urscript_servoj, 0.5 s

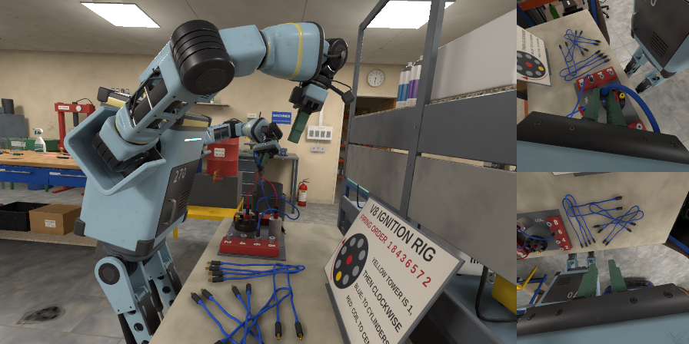R joints 142 29 -111 72 132 -114 35, 455 -223 443, -31 -4 -95, 14 -99 0, 21. L joints 134 69 -115 117 -36 68 90, 349 211 309, -21 -69 -69, -84 49 -24, 13. Torso joints 493. Base. Camera 417 -860 455, -7 98 -16, 100 8 5
servoj([2.4787, 0.5007, -1.9433, 1.2579, 2.3101, -1.9939, 0.6050]) # right
rq_move(206) # right
servoj([2.3346, 1.2090, -2.0081, 2.0456, -0.6361, 1.1925, 1.5729]) # left
rq_move(224) # left
set_torso([0.493])
set_base([0.000, 0.000, 0.0000])

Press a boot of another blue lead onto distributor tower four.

servoj([2.4776, 0.5009, -1.9438, 1.2586, 2.3101, -1.9933, 0.6051]) # right
servoj([2.1380, 1.1666, -2.1382, 2.0339, -0.7341, 1.0521, 1.6421]) # left
rq_move(255) # left
set_base([0.000, 0.000, 0.0001])
